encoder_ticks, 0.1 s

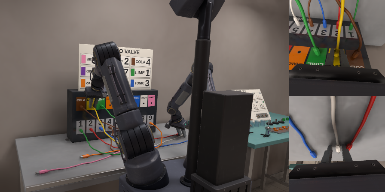R joints -2 37 -14 103 -66 45 117, 491 -387 17, 13 -51 -85, 97 24 0, 26. L joints -17 28 -6 83 -30 44 23, 618 174 213, 53 0 -85, 1 100 0, 14. Torso joints 501. Base. Camera -673 622 475, 85 -51 -14, -51 -86 5
2028,2467,1889,3215,1298,2558,3380,26,1858,2362,1980,2993,1705,2551,2312,14,501,0,0,2048

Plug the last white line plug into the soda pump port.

2028,2468,1890,3213,1299,2560,3379,0,1858,2362,1981,2992,1705,2553,2312,29,501,0,0,2048
